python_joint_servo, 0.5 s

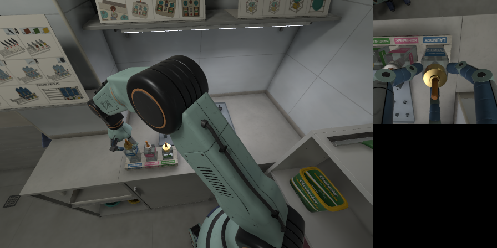R joints -33 37 85 -3 54 -8, 474 309 993, -1 0 -100, 73 68 -1, 47, tips 0 -32 147, 27 15 146, -27 16 147. Torso joints 312. Base. Camera 41 181 1561, 61 -24 -76, -37 -93 0
arm.servo_j([-0.575, 0.645, 1.483, -0.058, 0.948, -0.144])
arm.gripper.move(0.047)
arm.move_thumb(0.000, -0.032, 0.147)
arm.move_index(0.027, 0.015, 0.146)
arm.move_middle(-0.027, 0.016, 0.147)
torso.move(0.312)
base.move(0.000, 0.000, 0.000)

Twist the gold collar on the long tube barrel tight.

arm.servo_j([-0.574, 0.646, 1.483, -0.056, 0.947, -0.325])
arm.gripper.move(0.038)
arm.move_thumb(0.000, -0.027, 0.147)
arm.move_index(0.023, 0.013, 0.146)
arm.move_middle(-0.023, 0.013, 0.147)
